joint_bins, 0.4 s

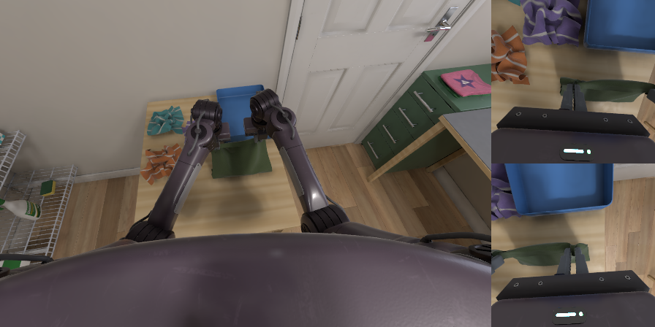R joints 22 -6 -14 81 -17 -95 26, 565 -70 902, 14 1 -99, 11 -99 0, 8. L joints 18 -1 -23 87 12 -97 17, 542 91 896, 14 2 -99, 11 -99 0, 2. Torso joints 816. Base. Camera 122 -3 1509, 49 -2 -87, -4 -100 0

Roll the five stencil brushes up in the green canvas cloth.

139 126 129 105 130 135 126 19 134 122 136 110 126 134 123 11 128 128 128 128
